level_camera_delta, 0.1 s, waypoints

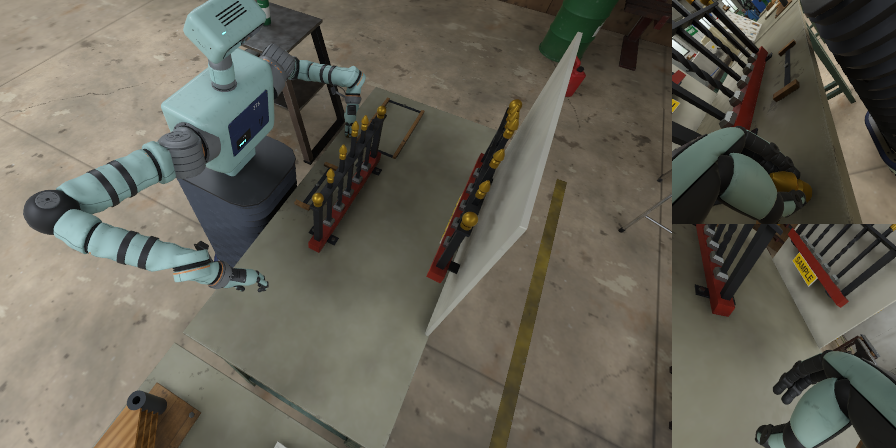R -192 873 363, 1 100 0, 99 -1 11, 32, tips 12 17 105, 20 62 105, 5 62 105. L 85 991 1089, 0 100 1, -2 -1 100, 9, tips 13 -27 104, 20 -49 105, 5 -50 105. Base. Camera 1015, 3 84 54, 100 -4 0

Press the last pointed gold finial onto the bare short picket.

R500499500500501499499t500500499i500500500 L500500500499499499491t501484495i498509496m500510495 B500499500
